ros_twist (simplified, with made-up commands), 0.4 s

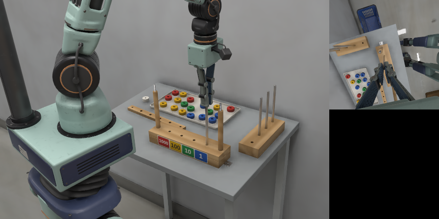R 395 -70 210, 0 0 -100, -98 -17 0, 7. Base. Camera -379 -819 781, 55 68 -49, 75 -66 -7

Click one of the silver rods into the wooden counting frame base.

twist: {linear: {x: 0.000, y: 0.000, z: -0.024}, angular: {x: 0.00, y: 0.00, z: 0.00}}
gripper: {position: 0.000}
cmd_vel: {linear: {x: 0.000, y: 0.000}, angular: {z: 0.000}}
